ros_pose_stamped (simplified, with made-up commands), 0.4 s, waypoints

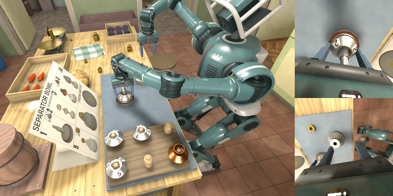R 400 -201 188, 1 0 -100, -97 -25 -1, 68. L 556 -9 56, 1 2 -100, 99 16 1, 79. Base. Camera 486 682 676, -6 -72 -69, -99 11 -3
right_pose: {position: {x: 0.4000, y: -0.2012, z: 0.1883}, orientation: {x: -0.789, y: 0.614, z: -0.002, w: 0.003}}
right_gripper: {position: 0.0676}
left_pose: {position: {x: 0.5563, y: -0.0092, z: 0.0558}, orientation: {x: -0.650, y: -0.760, z: -0.008, w: 0.003}}
left_gripper: {position: 0.0787}
base: {forward: 0.0000, left: 0.0000, turn_left: 0.000}

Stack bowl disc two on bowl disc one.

right_pose: {position: {x: 0.3998, y: -0.2015, z: 0.1889}, orientation: {x: -0.791, y: 0.612, z: -0.001, w: 0.005}}
left_pose: {position: {x: 0.5562, y: -0.0092, z: 0.0538}, orientation: {x: -0.650, y: -0.760, z: -0.008, w: 0.003}}
left_gripper: {position: 0.0747}
base: {forward: 0.0001, left: 0.0003, turn_left: 0.000}
